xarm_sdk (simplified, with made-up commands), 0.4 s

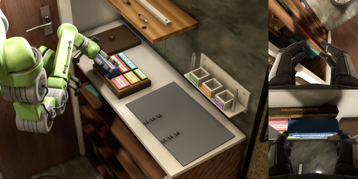R 519 179 909, 63 2 -77, -4 100 -1, 126, tips 18 -76 146, 18 75 146, -18 70 147, -18 -71 147. L 349 204 771, 37 1 -93, -70 66 -27, 37, tips 18 26 147, 18 -26 147, -18 -26 147, -18 26 147. Base. Camera -105 -1255 2152, 35 65 -68, 88 -48 -1
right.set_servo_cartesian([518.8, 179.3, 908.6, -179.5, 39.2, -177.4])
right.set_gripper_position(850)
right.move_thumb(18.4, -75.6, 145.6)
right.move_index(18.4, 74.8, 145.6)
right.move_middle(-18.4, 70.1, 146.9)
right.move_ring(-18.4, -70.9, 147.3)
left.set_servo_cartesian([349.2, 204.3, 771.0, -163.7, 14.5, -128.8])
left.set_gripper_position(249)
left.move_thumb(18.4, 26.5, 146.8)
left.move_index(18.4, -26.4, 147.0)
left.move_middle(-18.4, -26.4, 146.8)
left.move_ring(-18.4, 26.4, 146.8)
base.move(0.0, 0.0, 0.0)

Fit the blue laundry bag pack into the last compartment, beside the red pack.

right.set_servo_cartesian([524.3, 179.0, 906.0, -179.4, 39.2, -177.4])
right.set_gripper_position(803)
right.move_thumb(18.4, -72.4, 146.9)
right.move_index(18.4, 70.3, 147.3)
right.move_middle(-18.4, 69.3, 146.9)
right.move_ring(-18.4, -71.0, 147.5)
left.set_servo_cartesian([349.2, 204.1, 761.9, -163.8, 14.6, -128.9])
left.set_gripper_position(251)
left.move_thumb(18.4, 26.9, 146.8)
left.move_index(18.4, -26.6, 147.2)
left.move_middle(-18.4, -26.6, 146.9)
left.move_ring(-18.4, 26.6, 146.9)
base.move(0.0, 0.1, 0.0)
